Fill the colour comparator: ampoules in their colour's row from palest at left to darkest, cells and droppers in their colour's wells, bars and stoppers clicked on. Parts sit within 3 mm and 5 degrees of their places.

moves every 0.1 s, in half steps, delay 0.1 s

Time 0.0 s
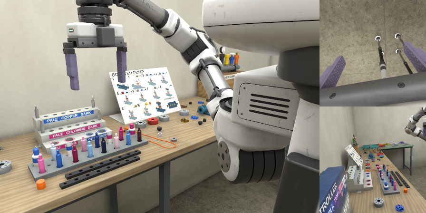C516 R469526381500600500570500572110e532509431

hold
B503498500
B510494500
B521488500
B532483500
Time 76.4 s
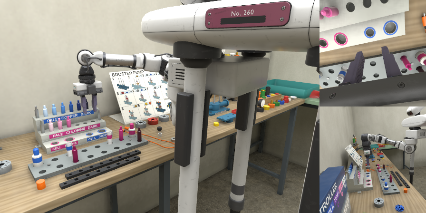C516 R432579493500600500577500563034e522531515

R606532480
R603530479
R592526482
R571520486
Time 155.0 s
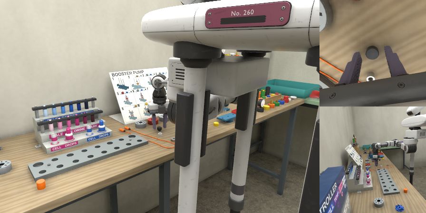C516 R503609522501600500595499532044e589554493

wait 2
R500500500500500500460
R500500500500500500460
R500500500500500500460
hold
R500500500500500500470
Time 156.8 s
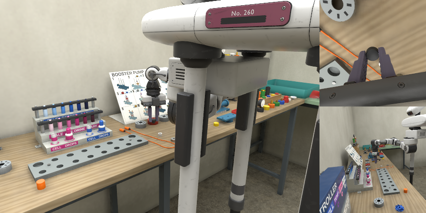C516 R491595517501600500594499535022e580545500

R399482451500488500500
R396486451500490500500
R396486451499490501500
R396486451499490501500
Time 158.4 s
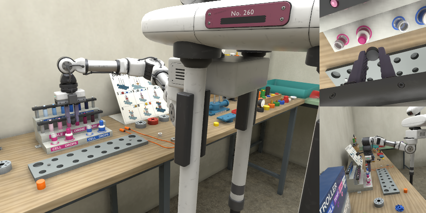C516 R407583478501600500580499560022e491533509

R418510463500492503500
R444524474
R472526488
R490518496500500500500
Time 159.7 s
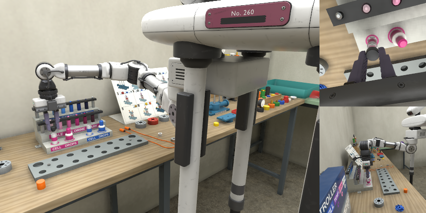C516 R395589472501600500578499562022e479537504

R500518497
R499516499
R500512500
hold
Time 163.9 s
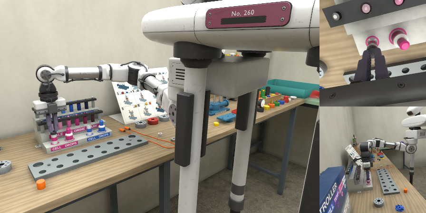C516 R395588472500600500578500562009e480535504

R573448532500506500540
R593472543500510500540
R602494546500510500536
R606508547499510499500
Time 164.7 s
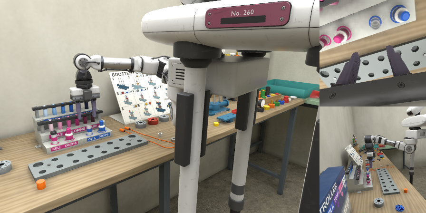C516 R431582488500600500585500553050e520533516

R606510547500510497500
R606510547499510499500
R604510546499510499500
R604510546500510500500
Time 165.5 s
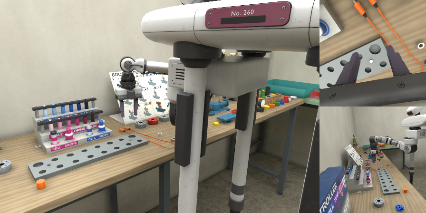C516 R474586506500600501591500541050e566541508

R604510546500510500500
R604510546501508499500e590512440
R604510546501510499500e584482428
R606510547500510497500e577478427
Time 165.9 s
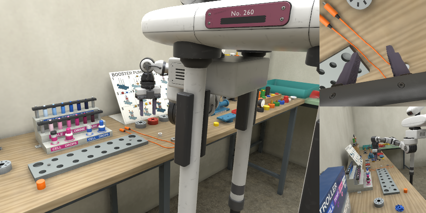C516 R495588516500600500594500535050e584543496

R604508549500510500500e567494431
R604510549500510500500e560518438
R604510546500510500500e550520442
R604510546500510500500
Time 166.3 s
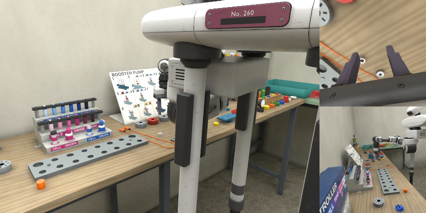C516 R516590525500600500596500528050e597545483

R604510546501510499500
R604510546501510499500
R603510547501508499500
R602510546500508500500
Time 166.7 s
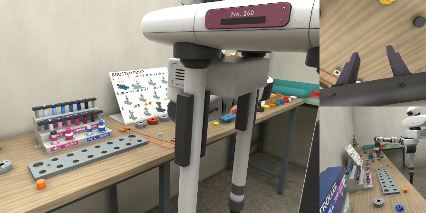C516 R537592534500600500598500522050e604548473

R597510545499510499500
R580508536
R559506526501506499500
R532502513
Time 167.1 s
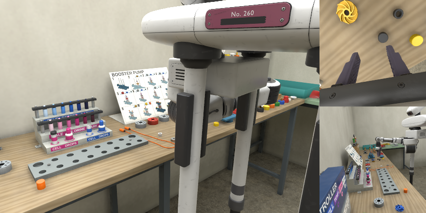C516 R555593542500600499599500517050e606549469

R513500504
hold
hold
R500522500500500500494
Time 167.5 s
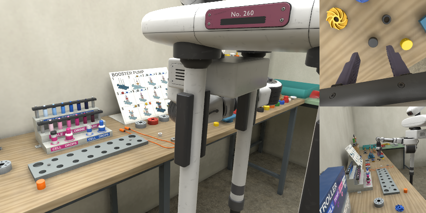C516 R558594543500600500599500515050e607549468

R500542500
R501556499
R501554499
R501550499
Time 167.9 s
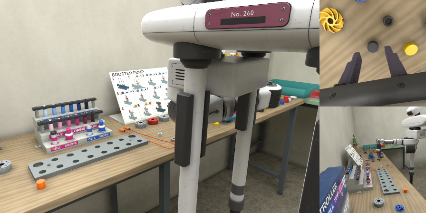C516 R558603543500600500599500515044e607554468

R500542500
R501524501
hold
hold
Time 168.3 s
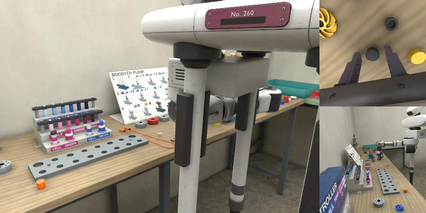C516 R559609543500600500599500515044e607557467

hold
R500500500500500500460
R500500500500500500460
R500500500500500500460
hold
R500500500500500500460
hold
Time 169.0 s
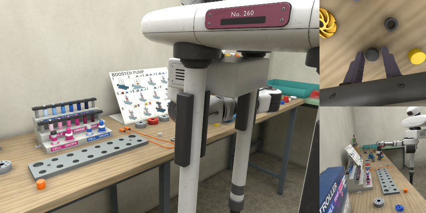C516 R559609543500600500599500515023e607557467

hold
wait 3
R496472499
R489442497
R466422488
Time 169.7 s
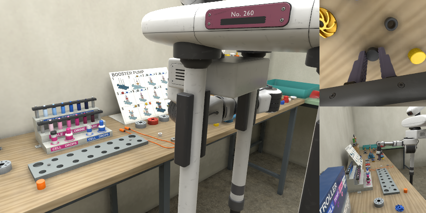C516 R558605543500600500599500515022e607554468

R441426477499498499500
R414448470499490499500
R400472464500484500500
R391488461500484500500
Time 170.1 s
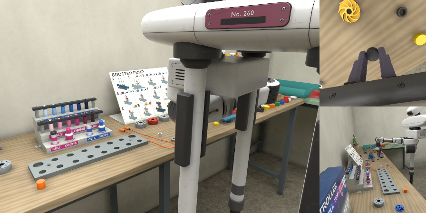C516 R545593539501600500598499519022e604548473

R391492461500486500500
R391494461499488501500
R391494461499488501500
R391494461499488501500
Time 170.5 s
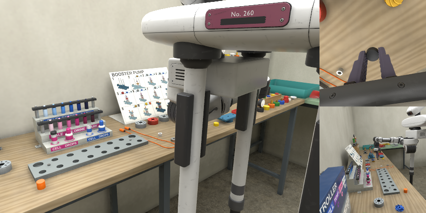C516 R523591531501600500596499529022e597545484

R393494460500488500500
R393494460500488500500
R391492461500488503500
R391492461500488503500
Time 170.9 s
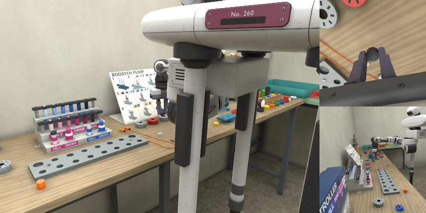C516 R501590523501600500593499537022e584542496

R391494461499488501500
R391494461500488500500
R393494462500488500500
R393492462500488500500
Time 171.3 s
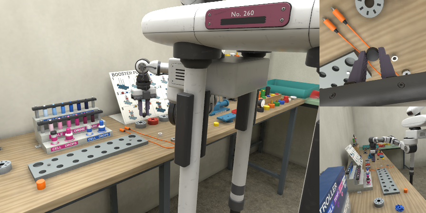C516 R479588515501600500590499544022e566538508

R391492461499488501500
R391492461500488503500
R391494461501488501500
R391494461500488500500
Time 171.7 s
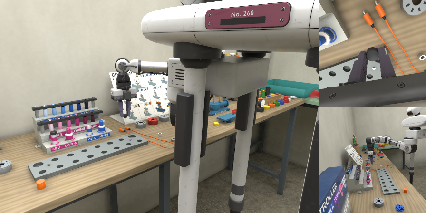C516 R457587507500600500586500552022e544536515

R391494461500486500500
R393494462501484501500
R397496464501484501500
R413502468
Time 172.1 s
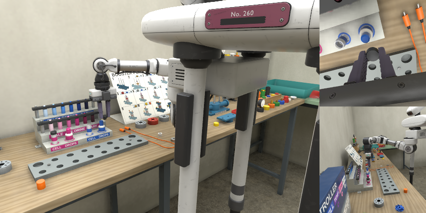C516 R436586499501600500580499560022e521534516

R432508477499496501500
R462512487
R487512496
R500508500
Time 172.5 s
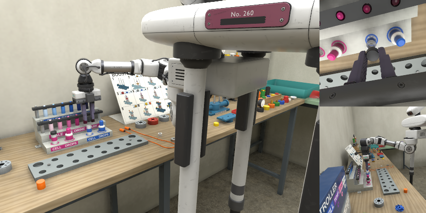C516 R424587495501600500578500563022e511535515

hold
hold
hold
R500506500
R500514500
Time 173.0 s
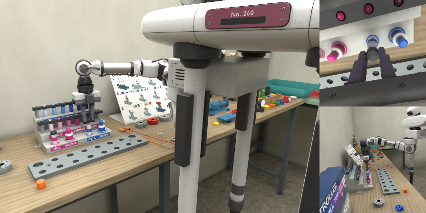C516 R424588495500600500578500563022e512536516

R500518500
R500518500
R500518500
R500518500
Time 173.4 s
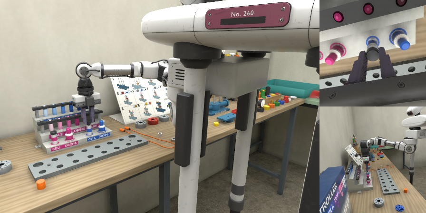C516 R424591495500600500578500562022e512537516

hold
hold
R500504500500500500510
hold
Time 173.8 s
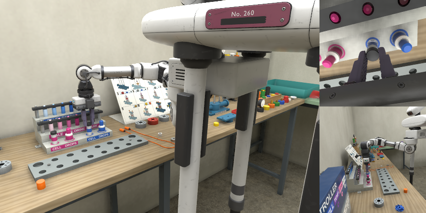C516 R424593495500600500578500562022e512538516

hold
hold
R500496500
R500482500
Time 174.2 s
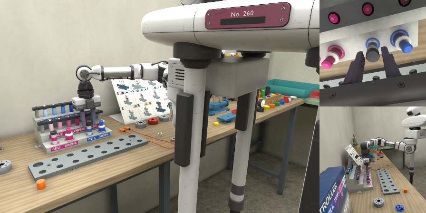C516 R424593495500600500578500562032e512538516

R500472500
R500478500
hold
hold
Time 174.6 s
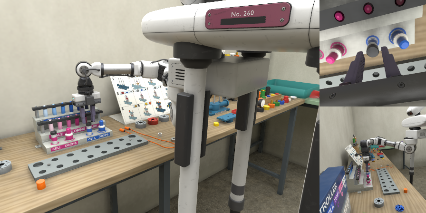C516 R424589495500600500578500562032e512536516

R500500500501500499477
hold
hold
hold
hold
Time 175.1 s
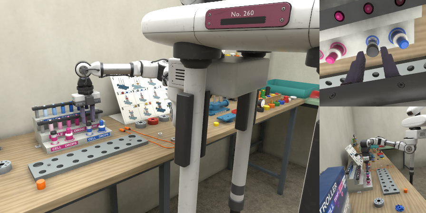C516 R424589495501600501578499562015e511536516

hold
hold
R500506500
R500512500
R500512500
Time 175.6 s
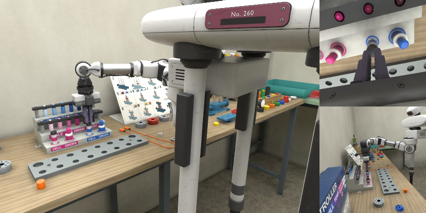C516 R424590495501600501578499562009e511536516

hold
hold
R500512500
R500520500
R500530500
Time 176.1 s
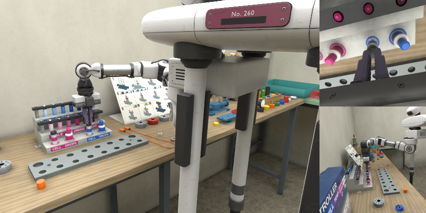C516 R424591495500600501578499562009e511537516

R500538500
R500538500
R500540500
hold
R500536500
R499524501
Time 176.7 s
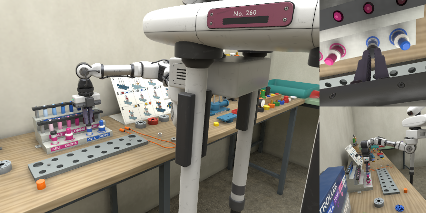C516 R424591495500600501578499562009e511537516

R500510500
R500508500
hold
hold
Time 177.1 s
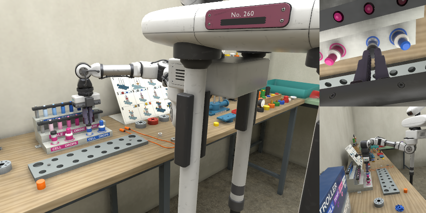C516 R424591495501600501578499562009e511537516

R500482500
R501452499500500500540
R509420489500500500540
R520408475500500500540
R534414458500500500540
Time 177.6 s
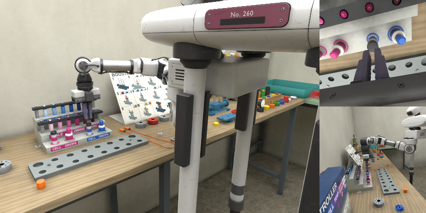C516 R425580494501600500578499562014e512530514

R547426442500500500540
R554436435499500499540
R553442437499500499540
R541454448499500499540
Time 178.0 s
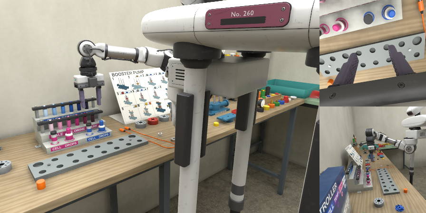C516 R434565482500600501578499562072e518523512

R531468461500500500531
R516484479
hold
R500500500499500499500
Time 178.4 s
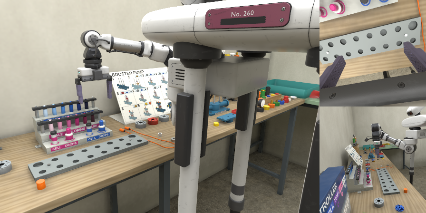C516 R439559476500600501578499563110e520520511

hold
hold
hold
hold
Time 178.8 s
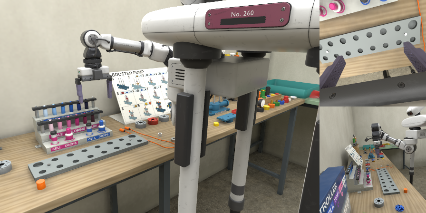C516 R439559476501600500578499563110e520520511

hold
hold
hold
hold
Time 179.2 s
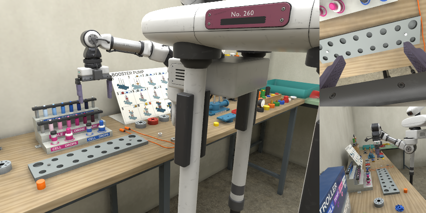C516 R439559476501600500578499563110e520520511

hold
hold
hold
hold
